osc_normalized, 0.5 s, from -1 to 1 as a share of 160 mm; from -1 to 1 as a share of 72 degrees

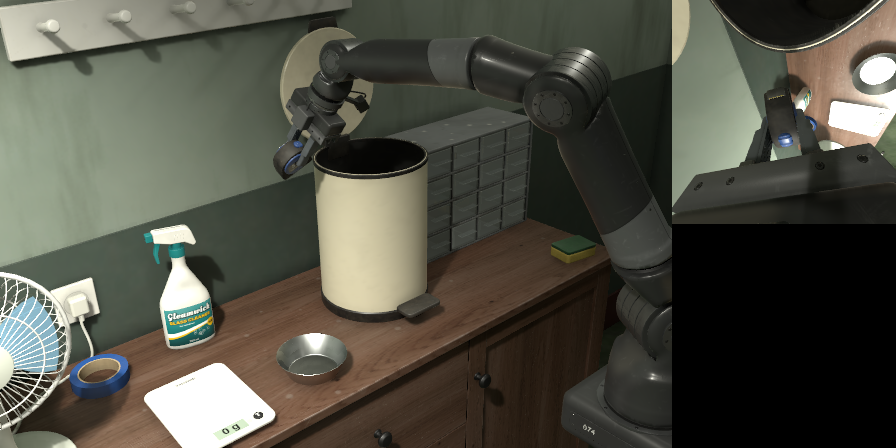R 342 -622 400, 20 -50 -84, -10 85 -52, 32. Camera 1051 482 842, -53 -74 -42, -80 60 -5

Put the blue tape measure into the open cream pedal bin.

[-0.744, 0.010, 0.284, -0.014, 0.264, 0.368, 1.00]
